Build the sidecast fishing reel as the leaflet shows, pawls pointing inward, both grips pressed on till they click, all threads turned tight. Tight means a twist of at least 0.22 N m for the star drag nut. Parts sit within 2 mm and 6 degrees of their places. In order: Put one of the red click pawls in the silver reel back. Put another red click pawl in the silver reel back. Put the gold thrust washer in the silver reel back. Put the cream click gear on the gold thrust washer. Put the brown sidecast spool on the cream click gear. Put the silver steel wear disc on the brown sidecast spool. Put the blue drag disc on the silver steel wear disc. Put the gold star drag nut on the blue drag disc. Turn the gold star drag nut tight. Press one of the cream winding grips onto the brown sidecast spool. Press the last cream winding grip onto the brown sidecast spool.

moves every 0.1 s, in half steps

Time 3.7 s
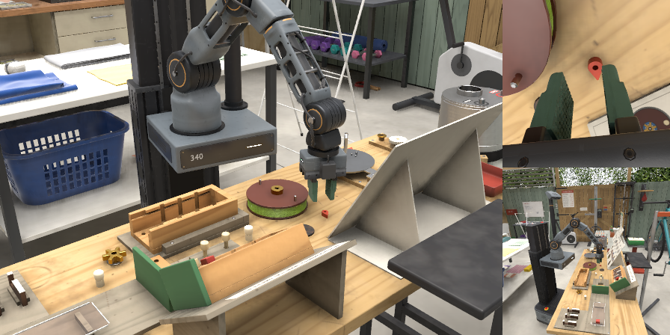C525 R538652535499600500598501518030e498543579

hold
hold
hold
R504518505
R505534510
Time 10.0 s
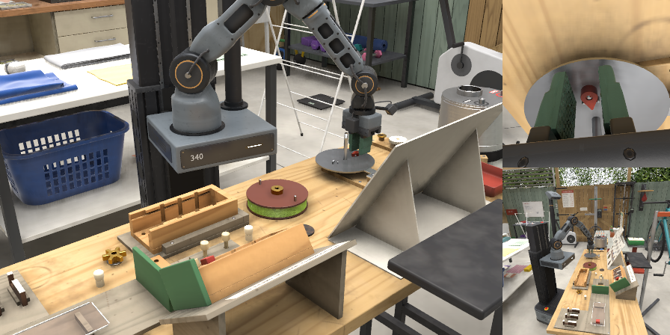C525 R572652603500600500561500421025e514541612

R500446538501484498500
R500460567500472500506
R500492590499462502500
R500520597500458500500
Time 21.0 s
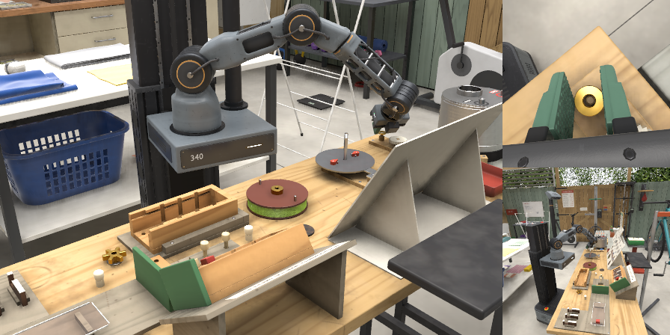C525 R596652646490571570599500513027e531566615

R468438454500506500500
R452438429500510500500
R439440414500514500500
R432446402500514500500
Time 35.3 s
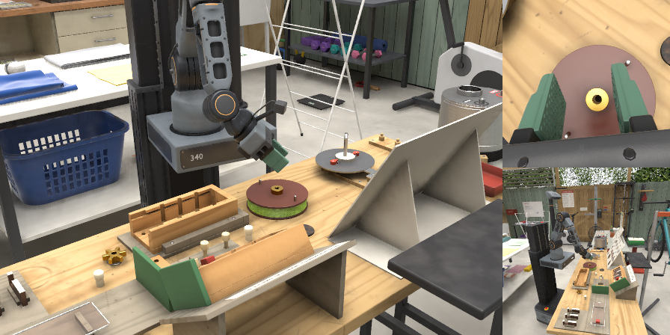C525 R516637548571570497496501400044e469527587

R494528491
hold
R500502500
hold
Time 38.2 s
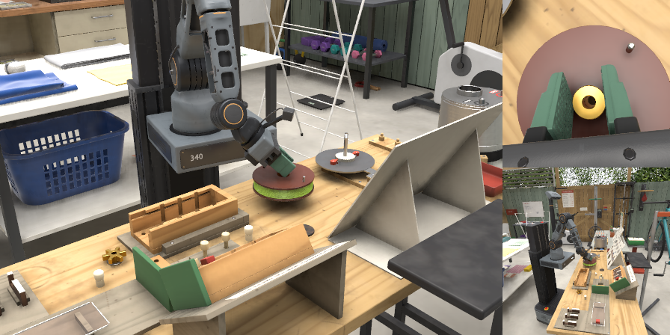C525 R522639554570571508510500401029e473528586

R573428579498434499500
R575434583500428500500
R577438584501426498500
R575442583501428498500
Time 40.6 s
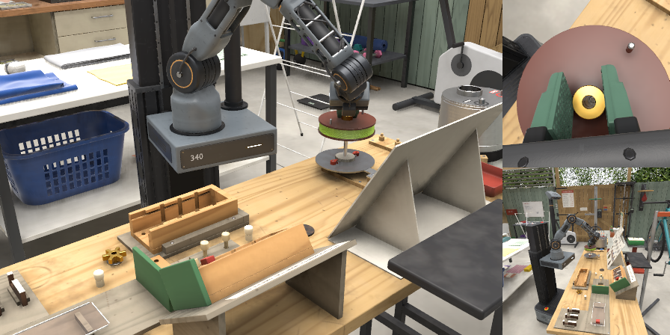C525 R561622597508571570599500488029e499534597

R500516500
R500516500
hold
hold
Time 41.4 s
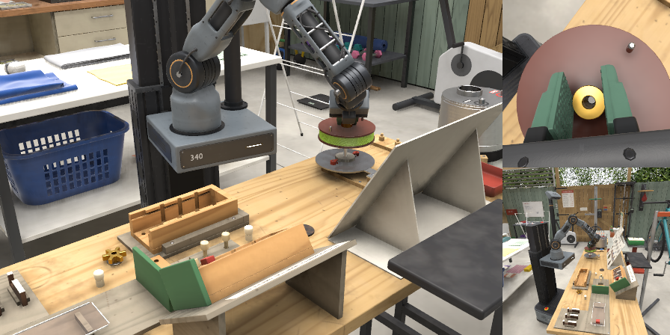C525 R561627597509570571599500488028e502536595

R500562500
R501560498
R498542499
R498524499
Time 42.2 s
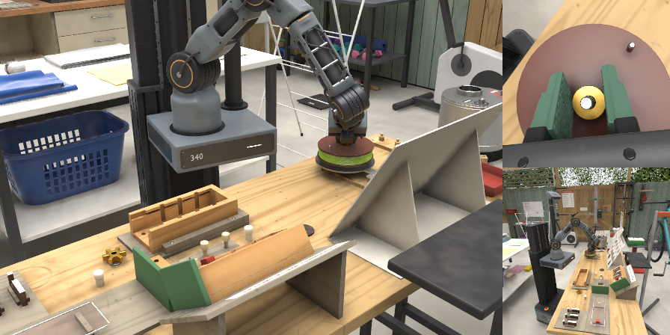C525 R561639598509571570599500487029e507542592

hold
hold
R498498499
R498482499
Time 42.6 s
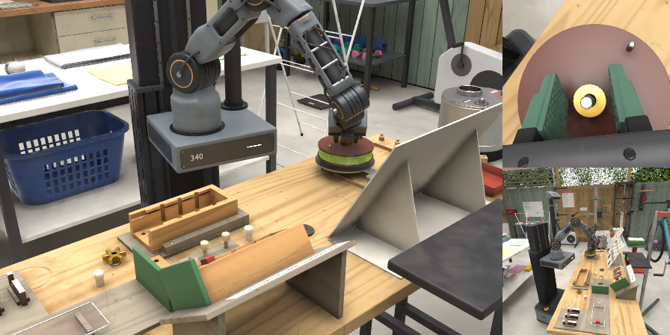C525 R561639597509571570599500487040e507541592

R502462501
R515438507
R534426514500500500509
R564442526
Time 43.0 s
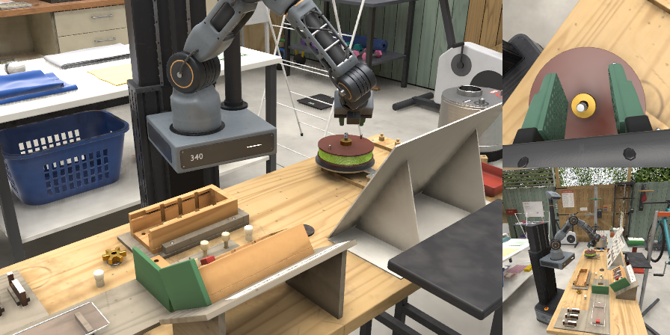C525 R566626599509571570599500487040e503537595

R588472537
R603500544
R604518545
R604532545
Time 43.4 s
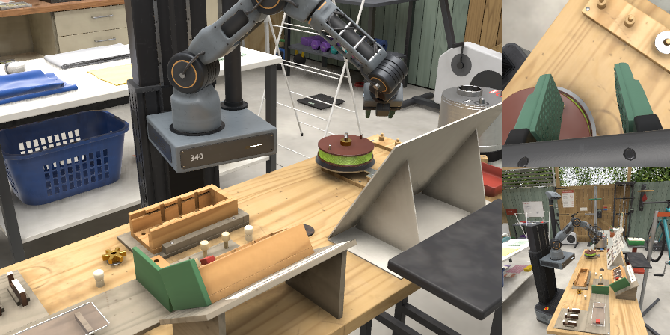C525 R587626608509571570599500487049e513544599

R604538542
R602542541501500498500
R599546542
R586552536
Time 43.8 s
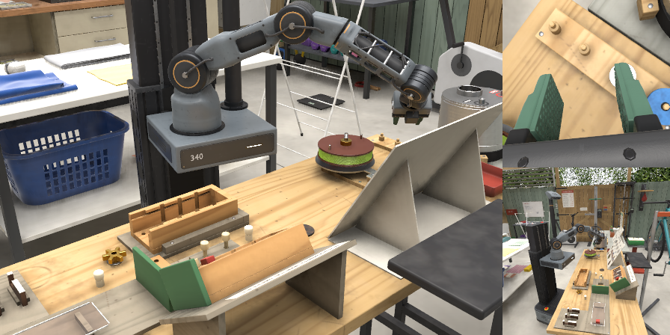C525 R608635617508571570599500488049e527563601

R572556532
R551552521
R527542510
R508524503
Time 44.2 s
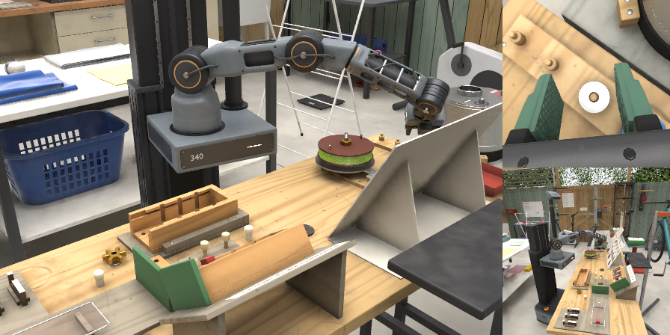C525 R617644621509571570599500488049e534581603

R502510501
R502504501500500500500
R501502498
hold
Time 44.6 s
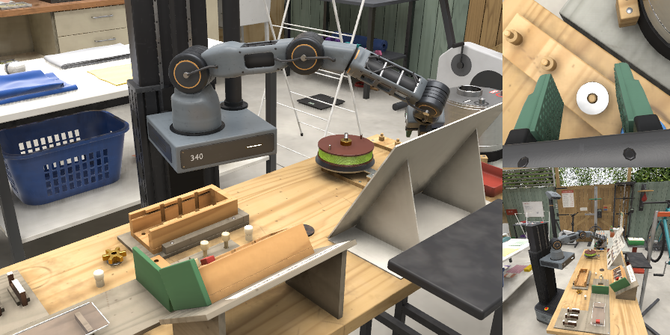C525 R617645621509571570599500488049e534583603

R498502499
R499520502
R501540503
R501546503
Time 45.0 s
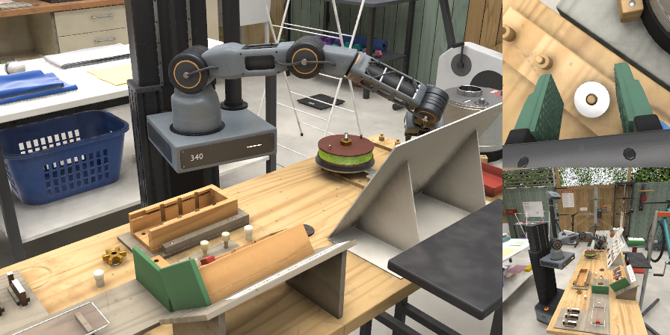C525 R617651621509571570599500488049e535586603

R500538500
R500522500
R500508500
hold
R498500499500500500460
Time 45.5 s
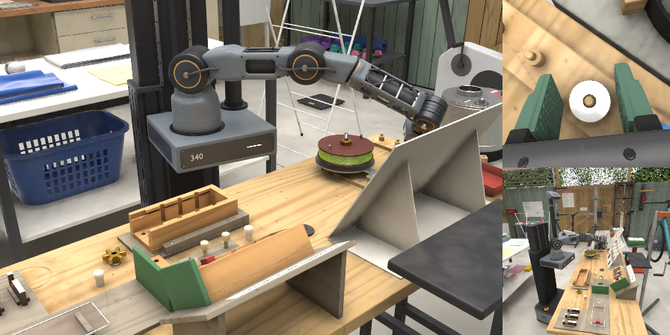C525 R617655621509571570599500488049e535589603

R500500500500500500460
R500500500500500500460
R500500500500500500460
R500500500500500500463
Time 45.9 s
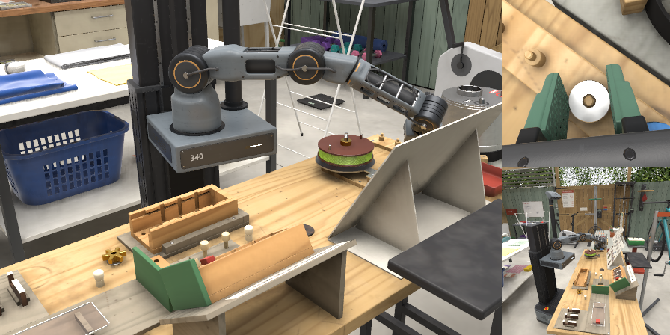C525 R617655621509571570599500488036e535589603

hold
hold
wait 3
R498484499
R492464497
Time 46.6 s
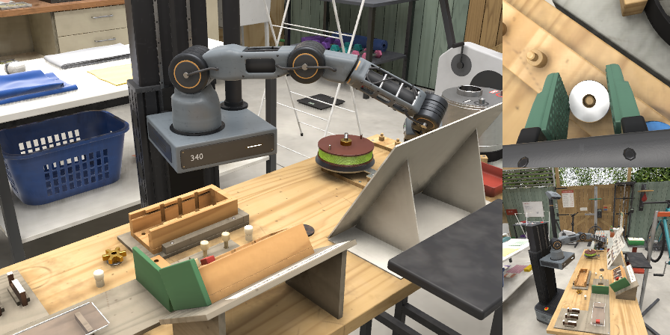C525 R617653621509571570599500488036e535589603

R473444487
R447436476
R421436464
R402440457
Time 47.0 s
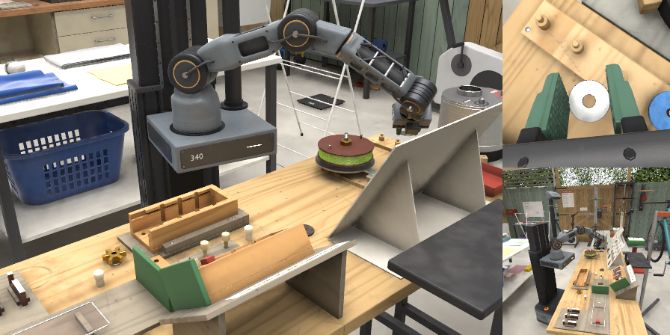C525 R604640616510571570599499487036e530568601

R391444452
R388448453
R386454451
R388458453
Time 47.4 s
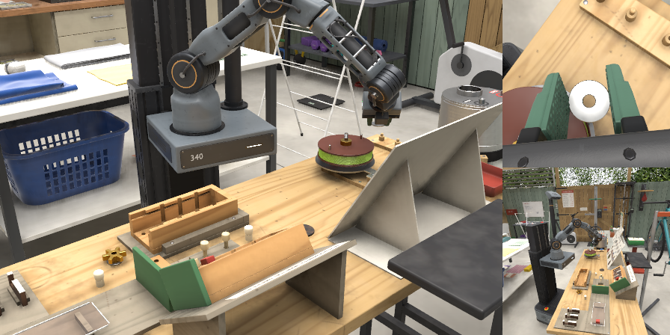C525 R581630606510571570599499487036e515547598

R391468452
R398480456
R424500466
R454516480
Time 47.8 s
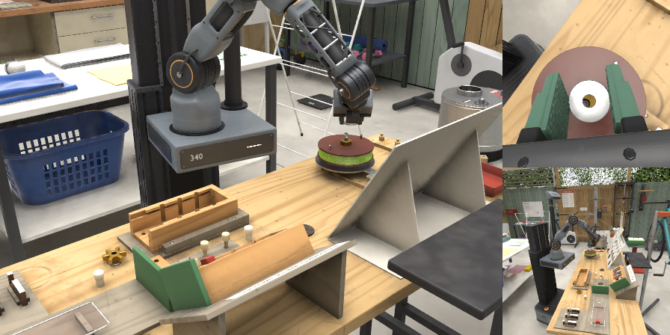C525 R563627598509570570599499488036e503537595

R480516490
R493508496499500502500
R498500499
hold
hold
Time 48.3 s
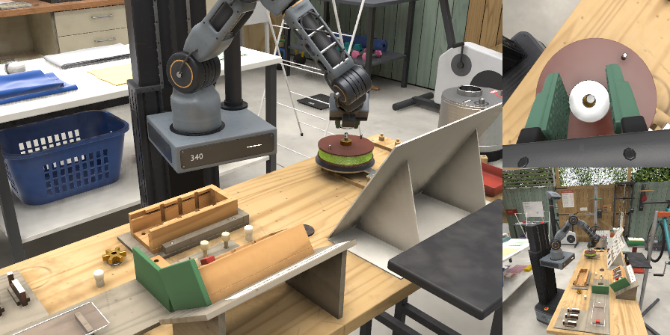C525 R561628597509571570599500488036e502537595

hold
R500510500
R499518502
R499522502
R500518500
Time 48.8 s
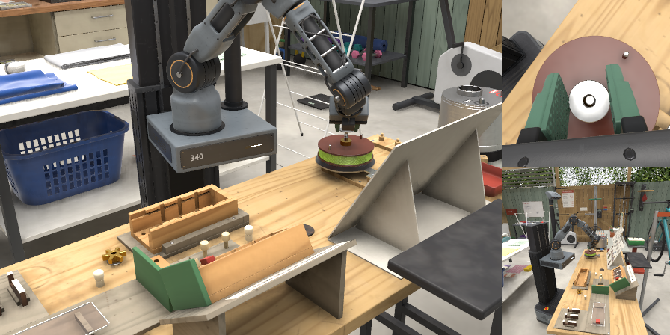C525 R561631597509571570599500488036e504538594

R500518500
R500516500
R500516500
R500518500
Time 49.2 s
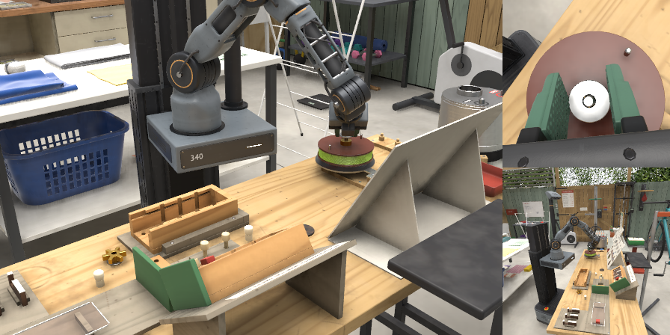C525 R561635597509571570599500488036e505540593

R500520500
R500516500
R500510500
hold
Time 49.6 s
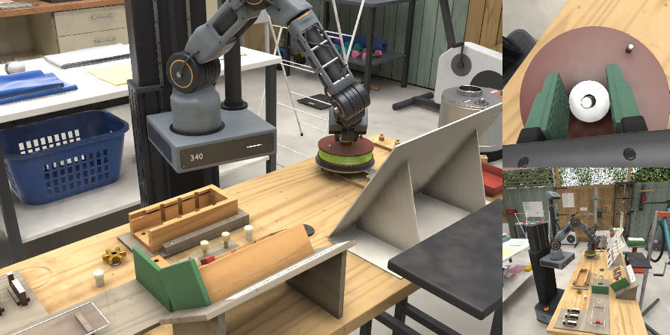C525 R561638597509571570599500488036e507541592

hold
R500504500500500500510
hold
hold
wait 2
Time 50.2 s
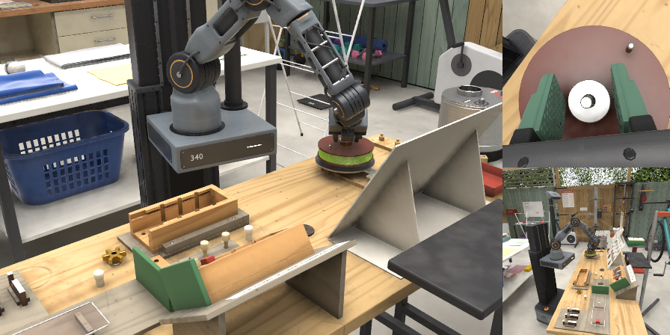C525 R561638597509571570599500488044e507541592

R500502500
R500488500
R501468498
R518452502500504500500
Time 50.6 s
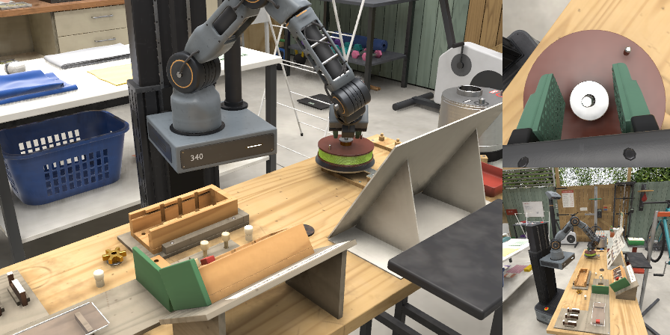C525 R561634597509571570599500487046e506540593

R548442507500510500500
R580454513500518500515
R604476516500522500500
R615500516500526500500
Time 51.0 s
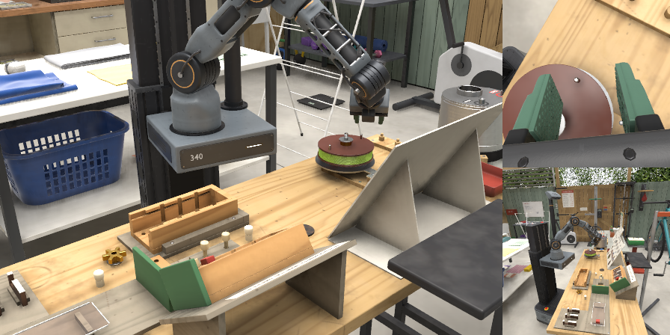C525 R579627600518571568597500475055e508540596

R618514516500526500500
R616522515501526498500
R618526516501528498500
R616530515500528500500
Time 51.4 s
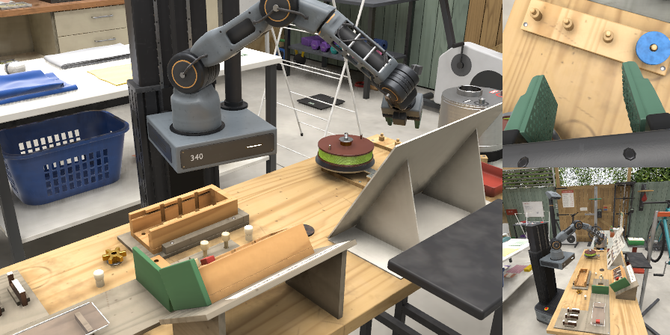C525 R604631603530571564590500457061e519552597

R615534514500526500500
R607540514501524498500
R598546513501524498500
R575548509499518497500
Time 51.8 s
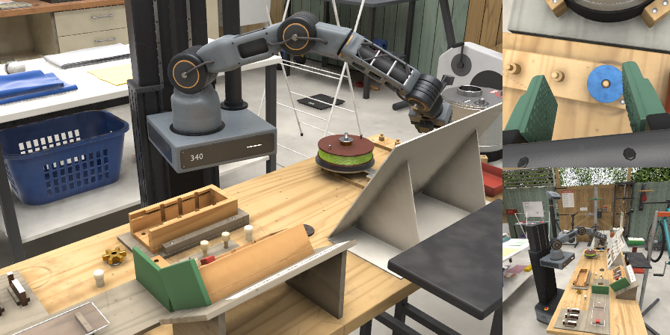C525 R626639606540571558582501443061e529569599

R542544505499510497500
R519532500499506497500
R507516500
R503506499500502500500
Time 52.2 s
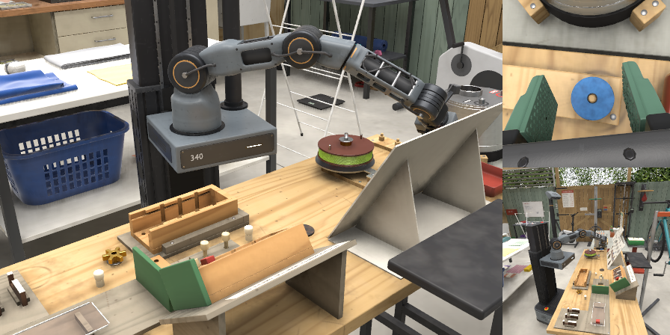C525 R630645607543571556580500440061e532578600

hold
R498500499
R500512500
R501532503
R501546503
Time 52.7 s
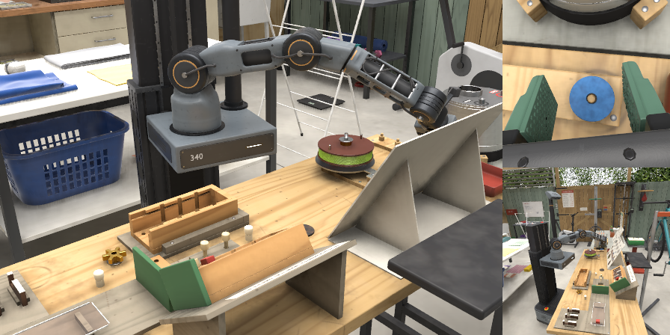C525 R630648607543571556580500439061e533580599

R499544502
R500530500
hold
hold
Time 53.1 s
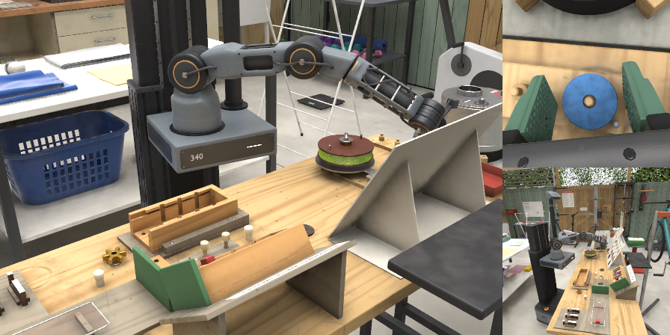C525 R630654607543571556580500440061e534585599

R498500499
R498500499500500500460
R500500500500500500460
R500500500500500500460
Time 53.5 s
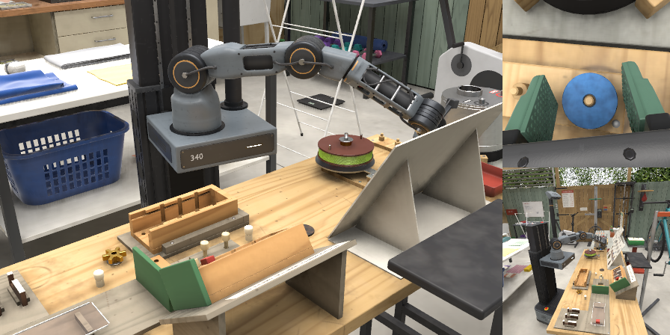C525 R630654607543571556580500440056e534585599

R500502500500500500460
R500500500500500500460
R500500500500500500490
R500500500500500500490
R500500500500500500490
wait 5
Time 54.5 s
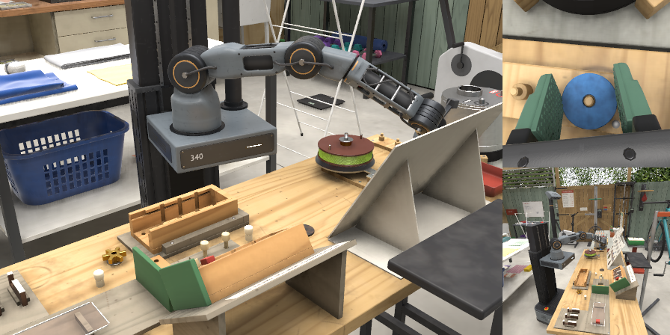C525 R630654607543571556580500440047e534585599

R497484501
R494468498500498500500
R476450497500494500500
R452446493500490500500
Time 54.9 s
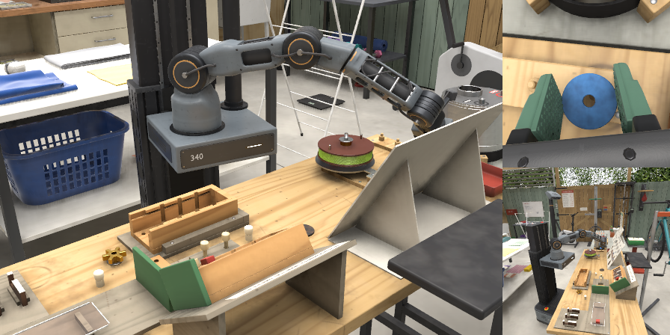C525 R626647606541571557581500442047e532579599

R424442489500482500500
R400444486499478502500
R388448483499474502500
R385454484501474503500
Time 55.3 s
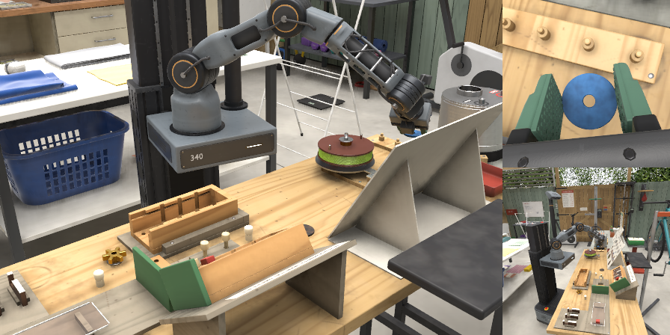C525 R606636604532571563589499455047e523558597

R383458483502472501500
R382460484500472500500
R380462483499472502500
R383468483501472503500
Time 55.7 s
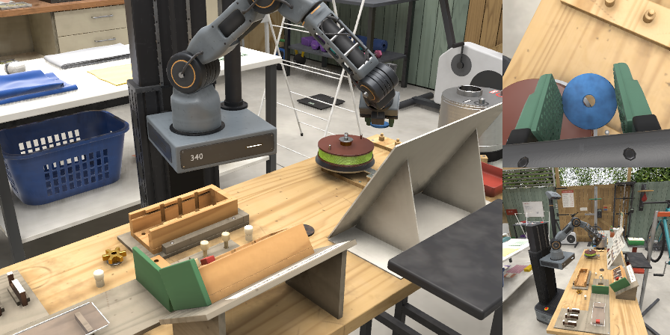C525 R581628600520571568596499472047e511544596

R386478482501474503500
R396488484500476500500
R427504489500482500500
R457518494501490503500
